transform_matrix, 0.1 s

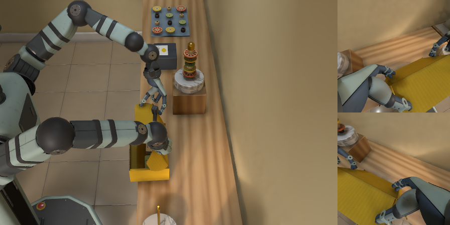R 539 -46 198, -50 53 -68, 80 -2 -60, 71, tips 13 -3 105, 20 81 106, 5 81 105, -8 34 55. L 536 118 200, -49 -54 -68, -80 -4 60, 71, tips 13 2 105, 20 -81 105, 6 -82 105, -8 -34 56. Base. Camera 542 -844 1219, 4 68 -74, 100 -6 0
right matrix: 0.336 0.796 -0.504 0.539 0.848 -0.023 0.529 -0.046 0.410 -0.605 -0.683 0.198; gripper: 0.071; thumb: 0.013 -0.003 0.105; index: 0.020 0.081 0.106; middle: 0.005 0.081 0.105; ring: -0.008 0.034 0.055
left matrix: 0.350 -0.800 -0.488 0.536 -0.839 -0.036 -0.543 0.118 0.416 0.599 -0.684 0.200; gripper: 0.071; thumb: 0.013 0.002 0.105; index: 0.020 -0.081 0.105; middle: 0.006 -0.082 0.105; ring: -0.008 -0.034 0.056
base: 0.000 0.000 0.000

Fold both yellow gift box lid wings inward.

right matrix: 0.249 0.879 -0.406 0.527 0.871 -0.021 0.490 -0.044 0.423 -0.476 -0.771 0.188; gripper: 0.068; thumb: 0.013 -0.001 0.105; index: 0.020 0.080 0.105; middle: 0.005 0.079 0.105
left matrix: 0.272 -0.881 -0.388 0.524 -0.864 -0.046 -0.501 0.117 0.424 0.471 -0.774 0.191; gripper: 0.064; thumb: 0.013 -0.005 0.106; index: 0.020 -0.077 0.106; middle: 0.006 -0.078 0.105; ring: -0.008 -0.034 0.055
